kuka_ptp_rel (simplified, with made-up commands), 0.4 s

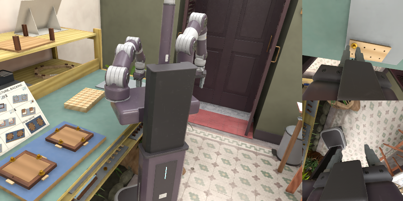R joints 52 -10 50 111 0 29 -52, 225 -403 171, 0 -1 -100, -1 -100 1, 71. L joints -32 58 16 57 0 50 77, 501 -89 75, -2 1 -100, 71 -71 -2, 19. Torso joints 793. Base. Camera -972 449 786, 81 -36 -46, -37 -93 6

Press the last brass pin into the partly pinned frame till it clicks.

R: PTP_REL {A1 0.03, A2 0.07, A3 -0.01, A4 -0.08, A5 0.01, A6 0.03, A7 -0.04}
L: PTP_REL {A1 -0.43, A2 2.14, A3 -0.86, A4 -2.10, A5 -0.01, A6 0.82, A7 0.43}
